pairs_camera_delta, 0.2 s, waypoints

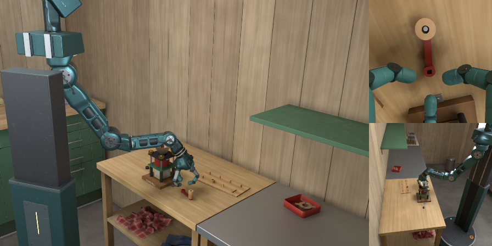R -7 294 1823, -3 94 33, -100 -5 6, 40, tips 0 -31 137, 23 14 136, -23 13 136. Base. Camera 1766, 2 -95 -33

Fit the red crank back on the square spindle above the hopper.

position x=+0 y=+1 z=+0 rotation rx=+0.0 ry=+0.1 rz=-0.2 grip=+1 thumb thumb_x=+0 thumb_y=+2 thumb_z=+0 index index_x=+2 index_y=+1 index_z=+1 middle middle_x=-2 middle_y=+1 middle_z=+1 | base forward=+0 left=+0 turn_left=+0.0
